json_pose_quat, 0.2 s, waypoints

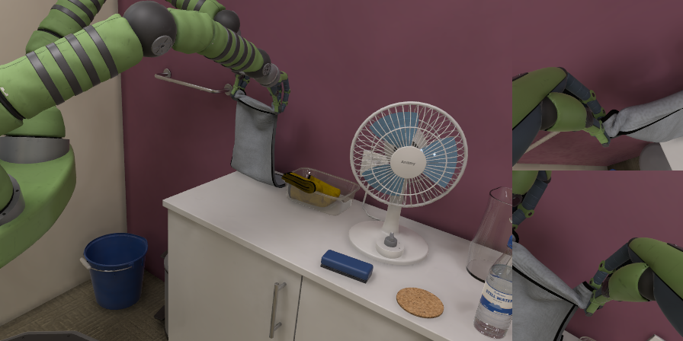R 733 337 1074, 22 36 -91, 56 71 42, 0, tips 16 33 146, 23 48 144, 6 47 145. L 606 459 1091, -15 16 -98, -61 -79 -3, 0, tips 14 -32 146, 23 -48 144, 6 -47 145. Camera 490 -1028 1429, 13 92 -38, 99 -11 7
{"right": {"position": [0.733, 0.337, 1.074], "rotation": [0.049, 0.316, 0.924, 0.209], "gripper": 0.000, "thumb": [0.016, 0.033, 0.146], "index": [0.023, 0.048, 0.144], "middle": [0.006, 0.047, 0.145]}, "left": {"position": [0.606, 0.459, 1.091], "rotation": [0.049, -0.941, 0.319, 0.098], "gripper": 0.000, "thumb": [0.014, -0.032, 0.146], "index": [0.023, -0.048, 0.144], "middle": [0.006, -0.047, 0.145]}}

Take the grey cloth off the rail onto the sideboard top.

{"right": {"position": [0.695, 0.293, 1.027], "rotation": [-0.002, 0.330, 0.937, 0.118], "thumb": [0.016, 0.052, 0.144], "index": [0.020, 0.036, 0.138], "middle": [0.005, 0.040, 0.141]}, "left": {"position": [0.565, 0.418, 1.038], "rotation": [-0.027, -0.943, 0.310, 0.121], "thumb": [0.016, -0.052, 0.144], "index": [0.020, -0.037, 0.139], "middle": [0.005, -0.040, 0.141]}}
